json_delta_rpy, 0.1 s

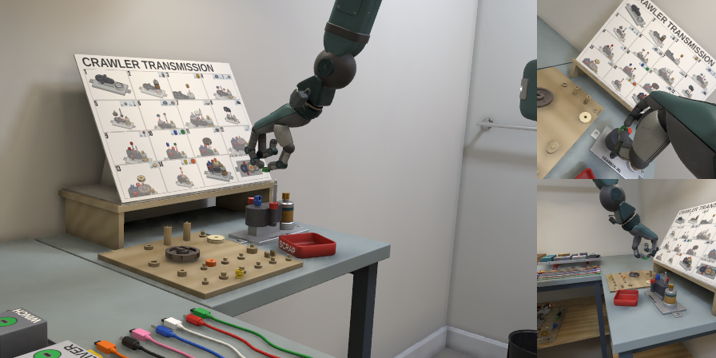R 601 -68 147, 6 7 -100, 96 -26 4, 4, tips 18 33 107, 19 59 108, 7 45 63. Base. Camera 125 1036 336, 39 -91 -17, -92 -40 5

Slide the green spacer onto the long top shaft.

{"arm": {"position": {"x": 3.7, "y": -19.5, "z": -5.1}, "rotation": {"roll": 0.4, "pitch": 0.0, "yaw": -2.2}, "grip": 0.00}}
